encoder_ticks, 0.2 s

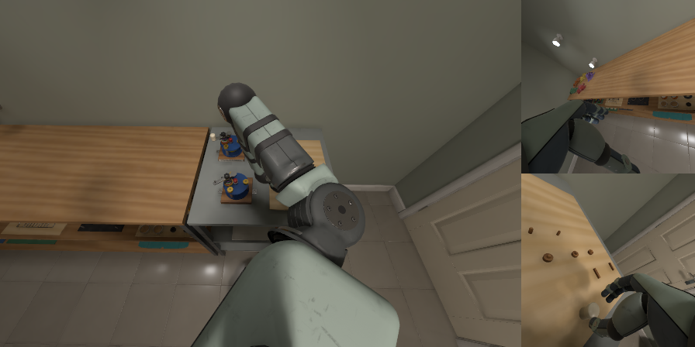R joints 107 19 -15 132 27 13 116, 173 -430 61, 0 0 -100, -64 -77 0, 34, tips 12 16 104, 20 63 105, 6 63 105, -8 34 55. L joints 151 49 52 106 67 -10 -37, 511 277 422, 0 0 -100, -100 0 0, 81, tips 13 10 103, 18 -89 104, 3 -89 105, -11 -90 102. Torso joints 812. Base. Head -54 55. Camera 96 -58 734, 33 -46 -82, -81 -59 0
3267,2266,1875,3553,2353,2196,3364,34,12,16,104,20,63,105,6,63,105,-8,34,55,3764,2608,2643,3251,2816,1938,1631,81,13,10,103,18,-89,104,3,-89,105,-11,-90,102,812,0,0,2048,1432,2675

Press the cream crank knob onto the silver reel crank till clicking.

3242,2266,1886,3532,2353,2196,3371,34,12,16,104,20,62,105,6,63,105,-8,34,55,3764,2608,2643,3251,2816,1938,1631,81,13,10,103,18,-89,104,3,-89,105,-11,-90,102,812,0,0,2048,1433,2675
